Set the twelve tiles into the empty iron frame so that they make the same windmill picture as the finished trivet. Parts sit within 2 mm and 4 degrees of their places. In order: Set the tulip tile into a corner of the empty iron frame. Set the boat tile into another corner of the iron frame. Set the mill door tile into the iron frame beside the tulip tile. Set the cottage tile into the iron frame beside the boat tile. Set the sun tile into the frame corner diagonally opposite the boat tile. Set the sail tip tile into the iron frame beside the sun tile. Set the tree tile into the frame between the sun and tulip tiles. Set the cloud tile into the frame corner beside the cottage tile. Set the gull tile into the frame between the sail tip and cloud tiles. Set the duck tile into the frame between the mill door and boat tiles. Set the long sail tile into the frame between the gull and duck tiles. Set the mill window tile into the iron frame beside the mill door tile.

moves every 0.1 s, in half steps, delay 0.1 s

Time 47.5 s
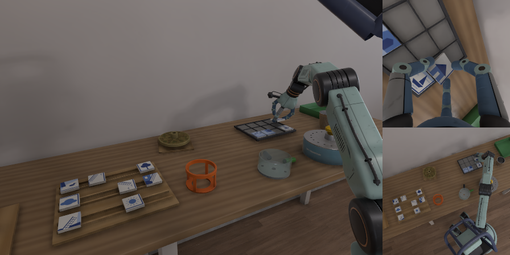C522 R608603533479589542559477578045t500465647i517510642m469519646e605540422

hold
hold
hold
R500504496500504500500
R500508494500506498500
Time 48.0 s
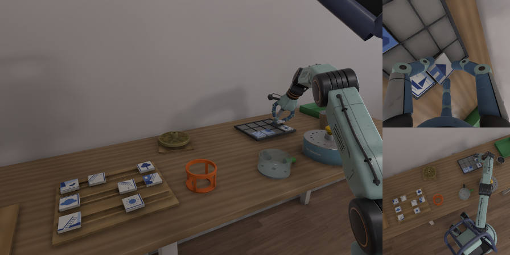C522 R608604533480588542559477577045t500465647i517510642m469519646e604540422

R498510496
R498510500
R500508502
hold
hold
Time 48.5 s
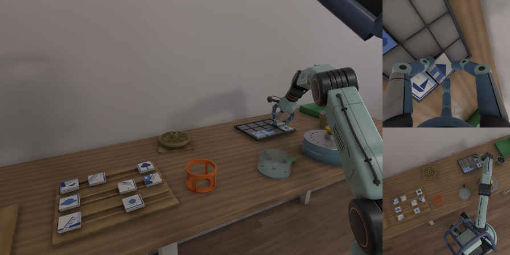C522 R608606533481589543560476576045t500465647i517510642m469519646e604539422

Rt500509498m507488497
Rt500503499m503496499
Rt500499500i501501500m499501500
Rt500497500i503502500m498502500
Rt500497500i504502500m497501500
hold
